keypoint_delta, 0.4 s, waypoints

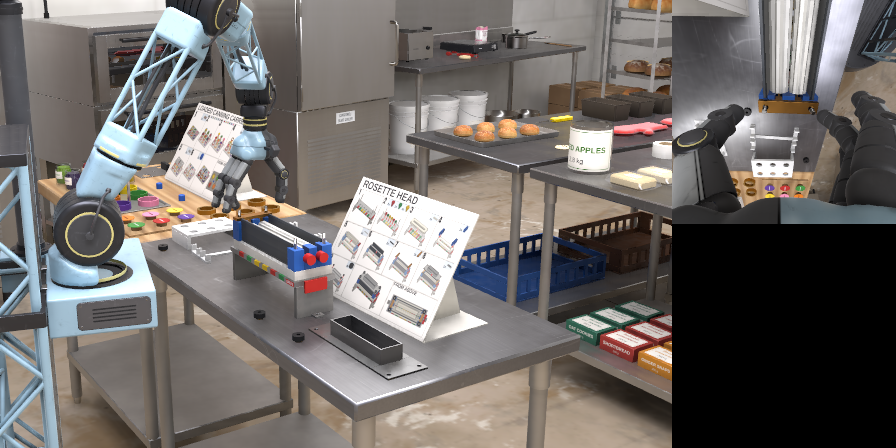R -202 628 2317, -1 100 -1, -84 -1 -54, 101, tips 0 -67 176, 30 96 176, 0 57 178, -30 96 176. Base. Camera 841, 0 29 96, 100 0 0

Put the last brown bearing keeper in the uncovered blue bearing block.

R632444521516501509481499492t500493499i500528482m500512500r500528482 B500500500
